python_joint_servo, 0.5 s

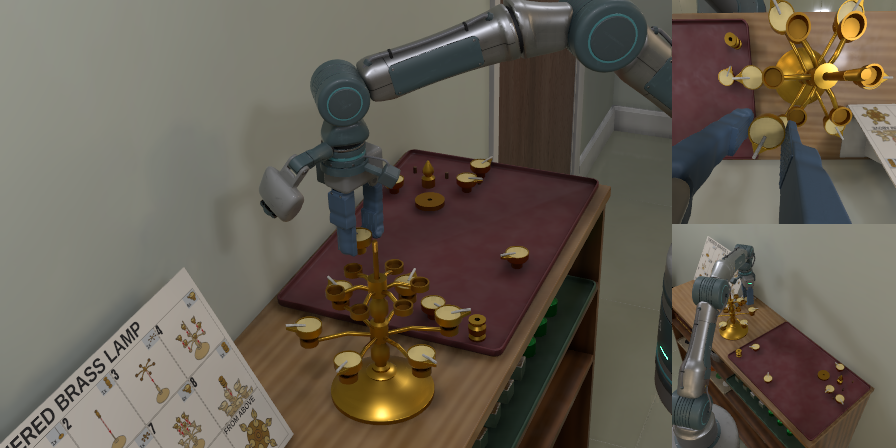R joints -15 41 63 0 77 54, 679 177 1074, 0 -1 -100, 62 78 0, 39. Torso joints 165. Base. Camera 515 1593 1961, 11 -85 -51, -99 -9 -6
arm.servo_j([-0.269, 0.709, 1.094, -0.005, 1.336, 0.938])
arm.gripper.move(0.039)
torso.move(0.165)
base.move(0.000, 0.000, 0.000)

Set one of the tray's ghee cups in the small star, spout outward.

arm.servo_j([-0.296, 0.804, 0.886, -0.003, 1.442, 0.964])
arm.gripper.move(0.000)
